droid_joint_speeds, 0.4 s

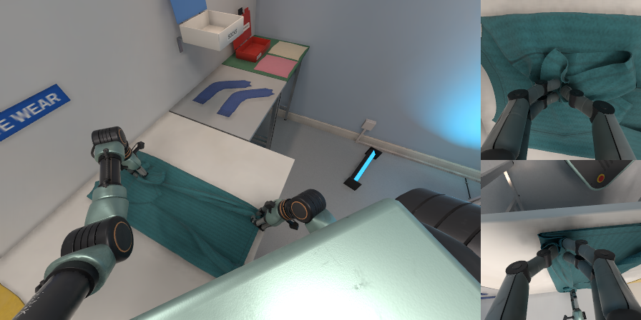R joints -36 11 136 28 -76 -123, 302 -172 827, 34 37 -87, -66 75 7, 4, tips 0 -11 145, 12 11 146, -12 11 146. L joints 42 -5 53 -6 -90 43, 648 203 832, 10 3 -99, -76 -65 -10, 0, tips 0 8 144, 12 -9 145, -12 -10 146. Torso joints 733. Base. Head -22 54. Camera 120 -28 1485, 54 -22 -81, -38 -92 0

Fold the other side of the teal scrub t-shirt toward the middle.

[0.00, 0.02, 0.00, 0.01, 0.01, 0.00, 0.83, 0.000, -0.015, 0.000, 0.000, 0.013, 0.000, 0.000, 0.013, 0.000, 0.02, 0.01, -0.03, 0.04, 0.00, 0.00, 0.79, 0.000, 0.030, 0.002, 0.000, -0.016, 0.001, 0.000, -0.016, 0.000, 0.000, 0.000, 0.000, 0.000, 0.00, 0.00]
